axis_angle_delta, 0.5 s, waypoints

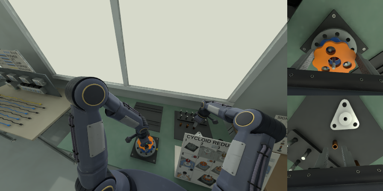R 588 -282 73, 0 0 -100, -78 63 0, 32. L 331 99 95, 3 -3 -100, 76 65 0, 101. Base. Camera 56 21 762, 73 19 -65, 25 -97 0

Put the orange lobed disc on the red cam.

right position: 0.0 0.0 0.0
left position: -0.1 0.1 -2.5; rotation: -0.58 -0.79 0.19 0.1; gripper: 9.1
base: 0.0 0.0 0.0
